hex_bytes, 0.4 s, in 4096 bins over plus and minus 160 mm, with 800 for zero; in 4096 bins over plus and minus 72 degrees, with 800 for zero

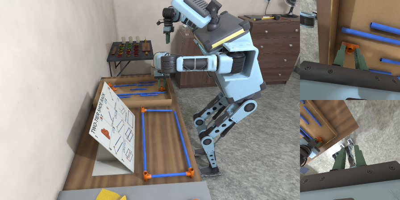R 126 463 1525, 0 100 -1, 32 1 95, 23. L 65 725 1284, 0 100 0, -100 0 -4, 25. Base. Camera 770, -2 55 83, 100 3 0

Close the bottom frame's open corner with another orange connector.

800800800800800800C998027FF829800800800C59800800800
